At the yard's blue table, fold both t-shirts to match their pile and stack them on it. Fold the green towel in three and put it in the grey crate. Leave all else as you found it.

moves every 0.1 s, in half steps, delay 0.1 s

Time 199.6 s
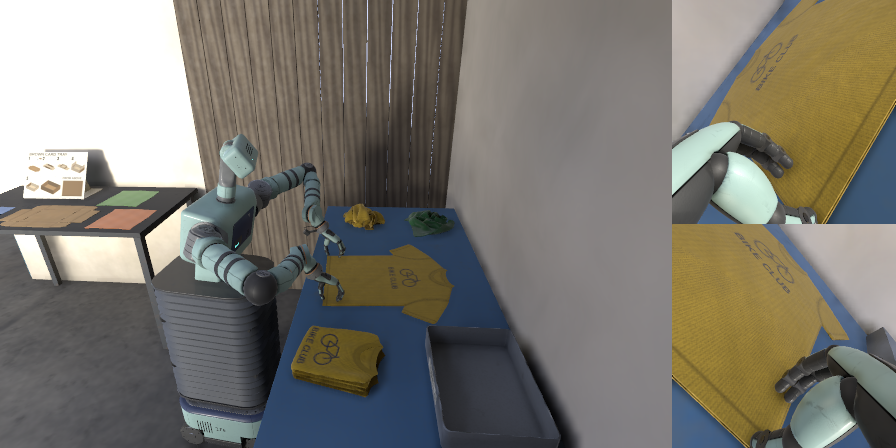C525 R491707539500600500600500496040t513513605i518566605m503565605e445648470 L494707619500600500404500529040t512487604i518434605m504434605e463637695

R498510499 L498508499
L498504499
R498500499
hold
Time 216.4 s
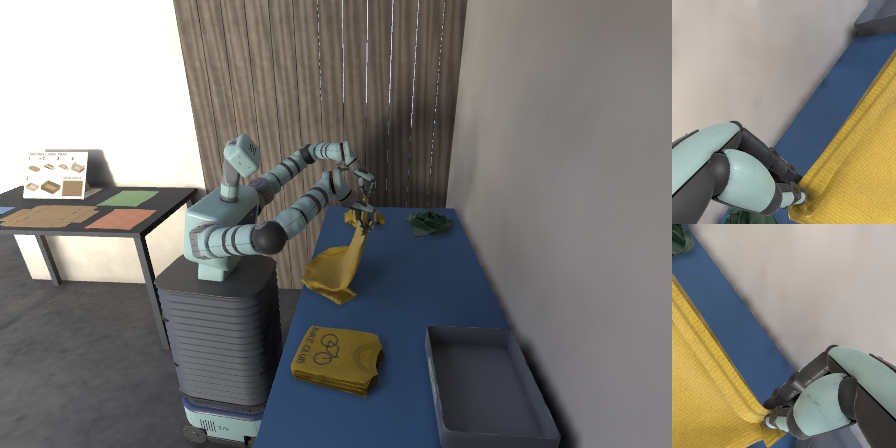C525 R522640542505600501599495509000t511533605i518541605m502542606e452616482 L531640621505600499404505529000t513469605i518458606m504460605e466613689

R471496471500504500500 L479496469 B510509507
R469498469 L477498469500502500500 B511509507
R470498467499504502500 L478498467500504500500 B511510508
R468498466 L476496465 B511511509
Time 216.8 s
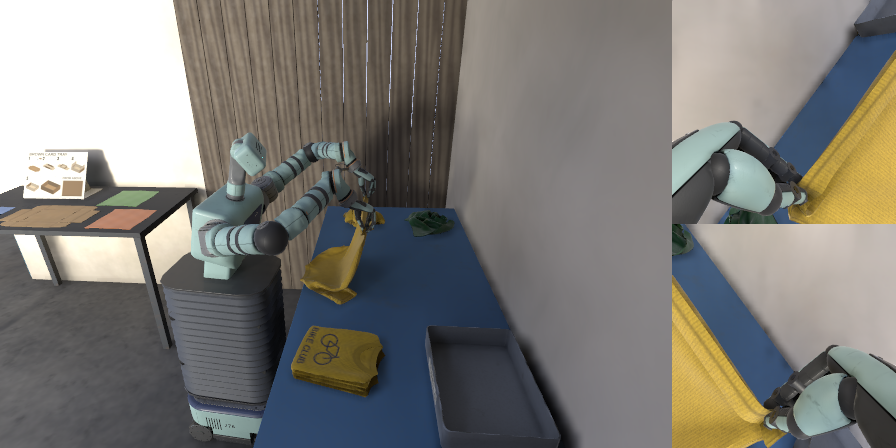C525 R523640541505600501599494509000t511533605i518541605m502542606e454616480 L531640621505600499404505529000t513469605i518458606m504460605e470612692

R465496468500504500500 L474496466499504502500 B511511509
R463496467 L474498468 B511511509
R466496466500502500500 L476496467500504500500 B511510508
R470496467499504502500 L478496467 B511510508
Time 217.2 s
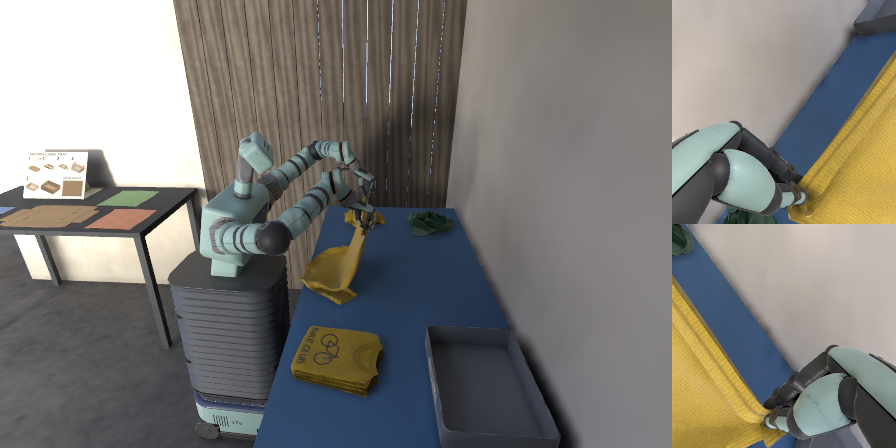C525 R522640542506600501599494509000t511533605i518541605m502542606e455615479 L530640621505600499404505528000t513469605i518458606m504460605e475610695

R472496467499504502500 L480498468500504500500 B510510508
R472496472 L481498472 B509509507
R473496476500502500500 L480496476 B508508506
R477498479 L483494479500502500500 B507507506
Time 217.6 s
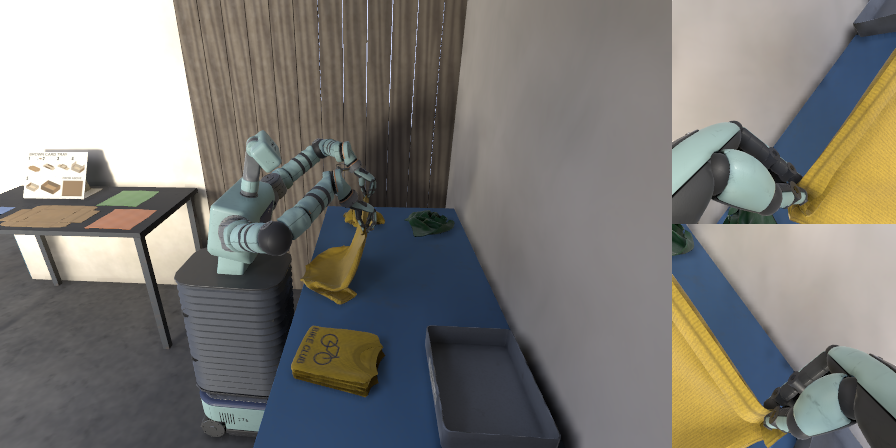C525 R523640542505600501599495509000t511533605i518541605m502542606e456615479 L531640621505600499404505528000t513469605i518458606m504460605e480609697

R480498482500502500500 L486496482 B506505505
R485496486 L489498487500502500500 B505504504
R491496489 L492496490 B503503502
R493496496 L495496495
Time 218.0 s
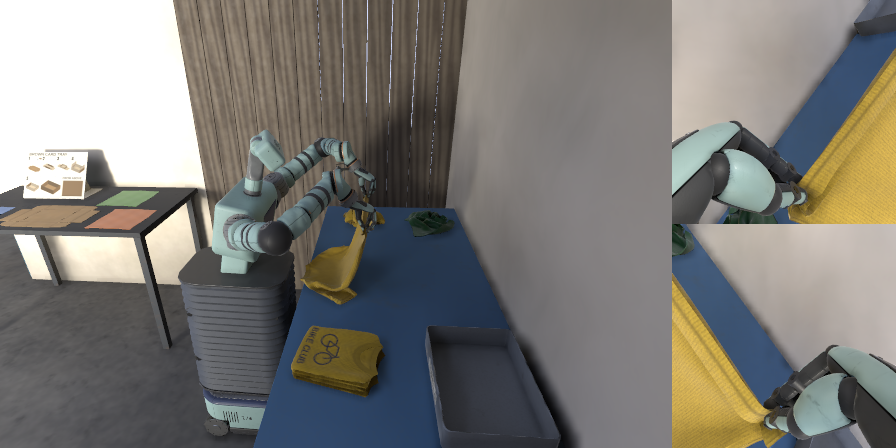C525 R523640542505600501599495510000t511533605i518541605m502542606e456615479 L531640621505600499404505528000t513469605i518458606m504460605e482608699

L494496498
hold
hold
L499498502
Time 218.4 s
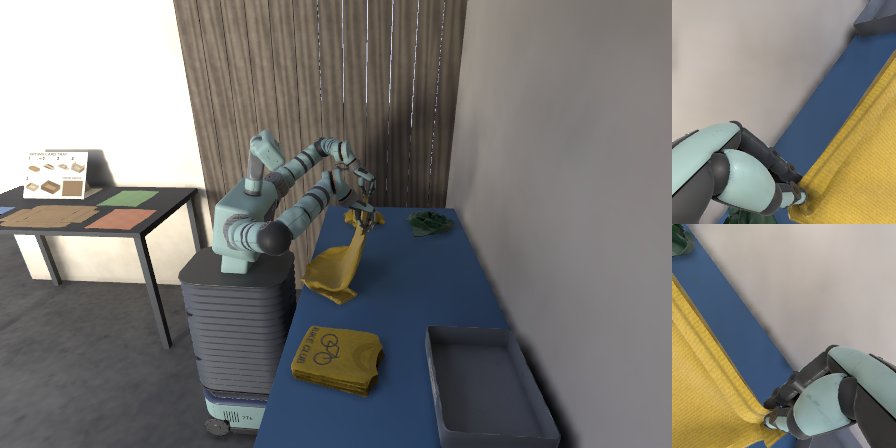C525 R522639542505600501599495510000t511533605i518541605m502542606e456615479 L530639621505600499404505529000t513469605i518458606m504460605e483608699

hold
hold
hold
hold
